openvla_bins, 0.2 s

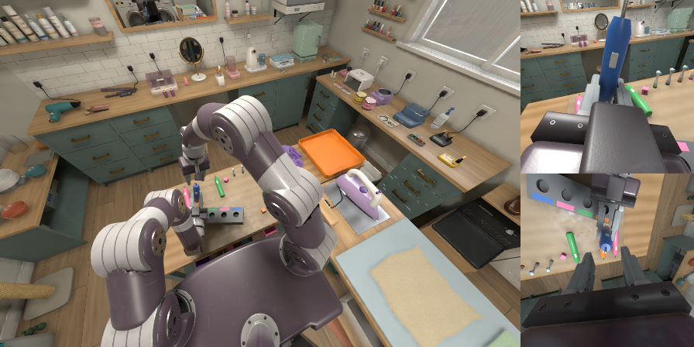R -260 22 695, -26 60 75, -82 28 -50, 44. L -295 105 804, -17 -81 57, 95 2 31, 26. Base. Camera 865, 0 -58 -81

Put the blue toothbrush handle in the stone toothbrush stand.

127 130 131 128 128 128 118 128 128 128 128 128 128 0 128 128 128
